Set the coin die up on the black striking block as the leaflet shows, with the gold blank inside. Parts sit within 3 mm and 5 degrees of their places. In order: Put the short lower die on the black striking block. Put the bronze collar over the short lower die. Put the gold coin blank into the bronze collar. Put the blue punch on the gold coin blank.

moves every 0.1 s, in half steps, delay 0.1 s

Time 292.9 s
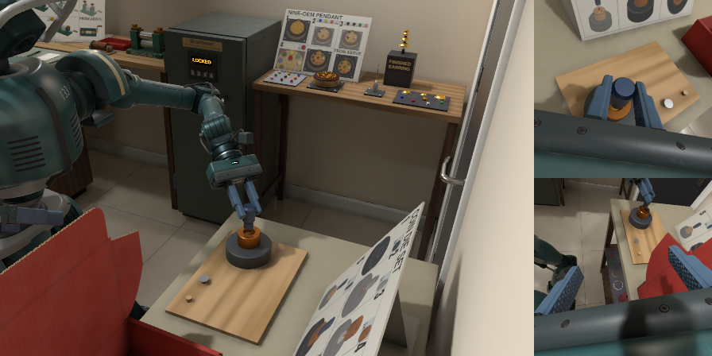C530 R413610402558551564581458460110e335641360 L496645459538558428412499453027e457622571

L500500500
hold
L500504500
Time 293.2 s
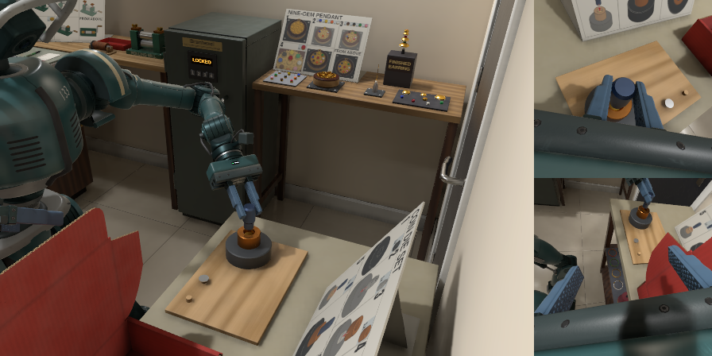C530 R413610402558551564581458460110e335641360 L496645459538558428412500453027e457622571

L499510498
L499514498
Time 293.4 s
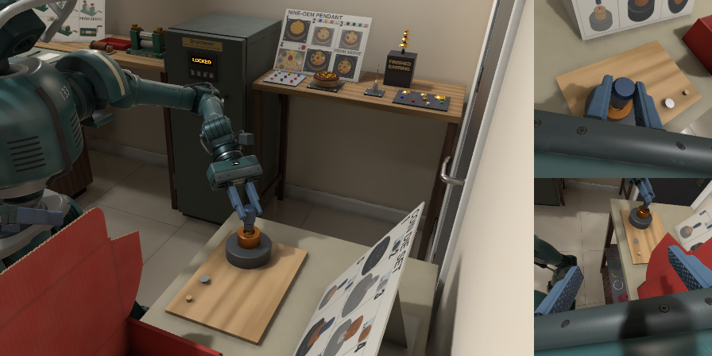C530 R413610402558551564581458460110e335641360 L496645459538558428412500453027e457622571

L500514500
L500514500
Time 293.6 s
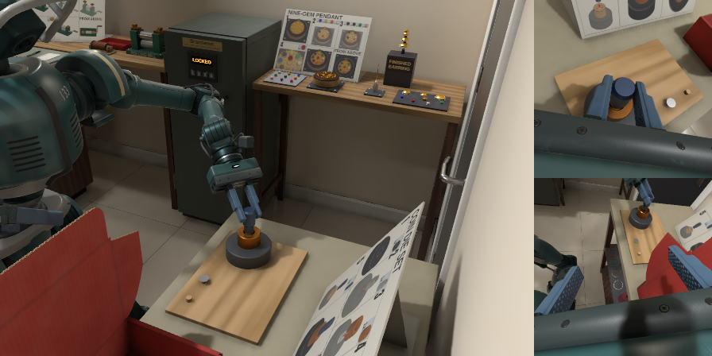C530 R413610402558551564581458460110e335641360 L496647459538558428412500453027e457623571

L500514500
L500510500
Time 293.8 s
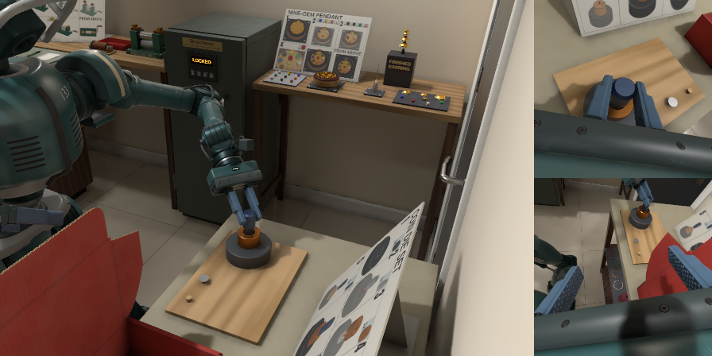C530 R413610402558551564581458460110e335641360 L496649459538558428412499453027e457623571

hold
hold
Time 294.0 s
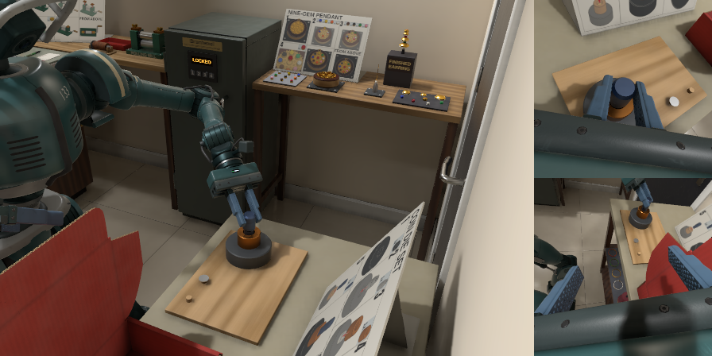C530 R413610402558551564581458460110e335641360 L496650459538558428412500453027e456624571

L500502500500500500535
hold
hold
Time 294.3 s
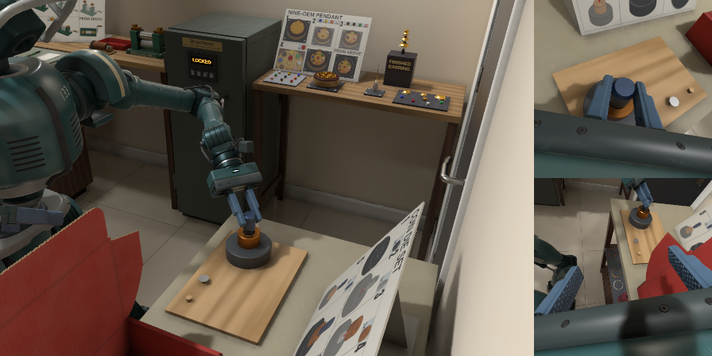C530 R413610402558551564581458460110e335641360 L496650459538558428412500453029e456624571

hold
hold
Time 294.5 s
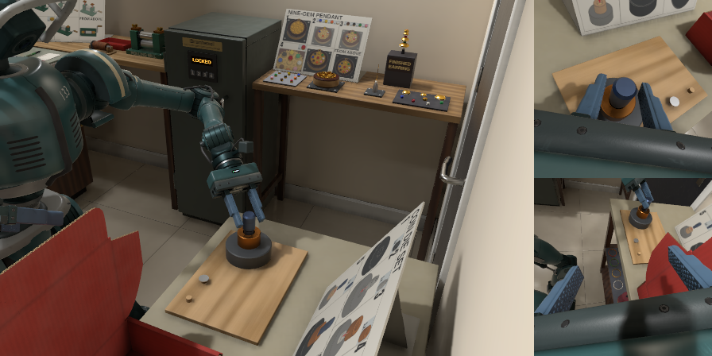C530 R413610402558551564581458460110e335641360 L496650459538558428412500453047e456624571

hold
hold
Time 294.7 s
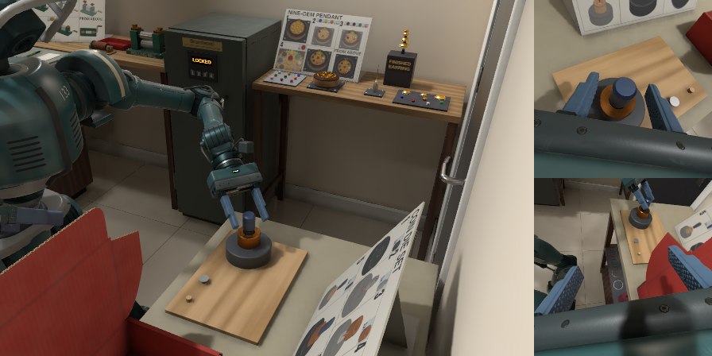C530 R413610402558551564581458460110e335641360 L496650459538558428412500453063e456624571

hold
L498494505
L493482515
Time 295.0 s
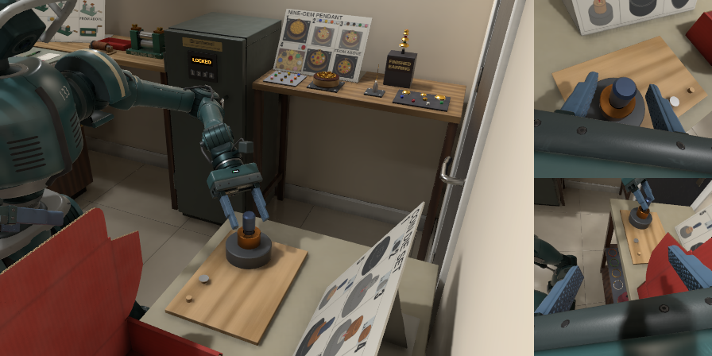C530 R413610402558551564581458460110e335641360 L496650459538558428411500453062e456624571

L484466529
L478452541
